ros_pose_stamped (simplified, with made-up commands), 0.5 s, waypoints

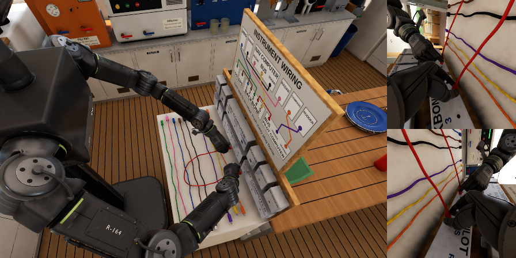R 609 -141 865, 67 5 -74, -6 100 0, 2, tips 14 30 104, 13 51 105, 5 38 53, -9 36 47, -18 35 43. L 607 -7 863, 66 0 -75, 0 100 0, 3, tips 13 -28 104, 13 -50 105, 6 -37 52, -9 -36 47, -18 -35 43. Base. Camera 353 -406 1661, 13 56 -82, 97 -24 -1
right_pose: {position: {x: 0.6088, y: -0.1411, z: 0.8652}, orientation: {x: -0.029, y: 0.933, z: 0.013, w: 0.359}}
right_gripper: {position: 0.0021}
right_thumb: {thumb_x: 0.0142, thumb_y: 0.0298, thumb_z: 0.1042}
right_index: {index_x: 0.0129, index_y: 0.0513, index_z: 0.1055}
right_middle: {middle_x: 0.0051, middle_y: 0.0377, middle_z: 0.0529}
right_ring: {ring_x: -0.0087, ring_y: 0.0364, ring_z: 0.0470}
right_little: {little_x: -0.0183, little_y: 0.0347, little_z: 0.0426}
left_pose: {position: {x: 0.6066, y: -0.0071, z: 0.8634}, orientation: {x: 0.002, y: 0.936, z: 0.000, w: 0.352}}
left_gripper: {position: 0.0027}
left_thumb: {thumb_x: 0.0127, thumb_y: -0.0285, thumb_z: 0.1042}
left_index: {index_x: 0.0132, index_y: -0.0501, index_z: 0.1050}
left_middle: {middle_x: 0.0057, middle_y: -0.0375, middle_z: 0.0523}
left_ring: {ring_x: -0.0088, ring_y: -0.0357, ring_z: 0.0471}
left_little: {little_x: -0.0182, little_y: -0.0348, little_z: 0.0427}
base: {forward: 0.0000, left: 0.0000, turn_left: 0.000}

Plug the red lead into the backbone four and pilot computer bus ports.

right_pose: {position: {x: 0.6112, y: -0.1418, z: 0.8666}, orientation: {x: -0.034, y: 0.932, z: 0.014, w: 0.360}}
right_gripper: {position: 0.0000}
right_thumb: {thumb_x: 0.0137, thumb_y: 0.0404, thumb_z: 0.1006}
right_index: {index_x: 0.0150, index_y: 0.0397, index_z: 0.1020}
right_middle: {middle_x: 0.0051, middle_y: 0.0378, middle_z: 0.0529}
right_ring: {ring_x: -0.0088, ring_y: 0.0366, ring_z: 0.0468}
right_little: {little_x: -0.0177, little_y: 0.0339, little_z: 0.0432}
left_pose: {position: {x: 0.6089, y: -0.0068, z: 0.8643}, orientation: {x: 0.002, y: 0.937, z: 0.000, w: 0.349}}
left_gripper: {position: 0.0000}
left_thumb: {thumb_x: 0.0138, thumb_y: -0.0374, thumb_z: 0.1016}
left_index: {index_x: 0.0141, index_y: -0.0413, index_z: 0.1011}
left_middle: {middle_x: 0.0057, middle_y: -0.0375, middle_z: 0.0530}
left_ring: {ring_x: -0.0090, ring_y: -0.0359, ring_z: 0.0469}
left_little: {little_x: -0.0178, little_y: -0.0344, little_z: 0.0430}
base: {forward: -0.0001, left: 0.0000, turn_left: 0.000}
